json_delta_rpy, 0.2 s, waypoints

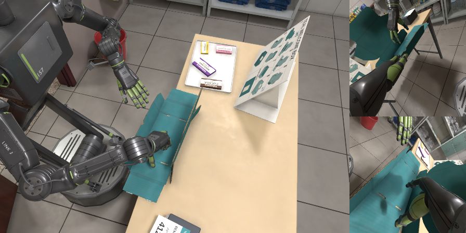R 538 -102 865, 20 -3 -98, 4 100 -2, 96, tips 15 -12 123, 26 97 127, 6 106 125, -10 40 66, -21 39 60. L 321 114 867, 1 0 -100, -84 54 -1, 30, tips 55 -103 75, 27 -143 96, 5 -153 102, -18 -145 97, -40 -123 85. Base. Camera 721 -498 1759, -16 53 -83, 96 29 0

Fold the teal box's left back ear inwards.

{"right": {"position": {"x": -14.8, "y": 4.6, "z": 29.7}, "rotation": {"roll": 0.3, "pitch": 0.7, "yaw": -3.2}, "thumb": {"thumb_x": -0.1, "thumb_y": 0.1, "thumb_z": -0.1}, "index": {"index_x": -2.1, "index_y": 8.3, "index_z": -2.2}, "middle": {"middle_x": -0.1, "middle_y": 0.4, "middle_z": 0.1}, "ring": {"ring_x": -0.1, "ring_y": 0.0, "ring_z": 0.0}, "little": {"little_x": 0.3, "little_y": 0.0, "little_z": 0.0}}, "left": {"position": {"x": 5.4, "y": 21.0, "z": 16.6}, "rotation": {"roll": 0.3, "pitch": 1.0, "yaw": -4.0}, "thumb": {"thumb_x": 0.0, "thumb_y": 0.0, "thumb_z": -0.1}, "index": {"index_x": -0.1, "index_y": 0.0, "index_z": 0.4}, "middle": {"middle_x": -0.1, "middle_y": 0.2, "middle_z": 0.1}, "ring": {"ring_x": -0.1, "ring_y": -0.3, "ring_z": -0.2}, "little": {"little_x": -0.1, "little_y": 0.0, "little_z": 0.0}}}
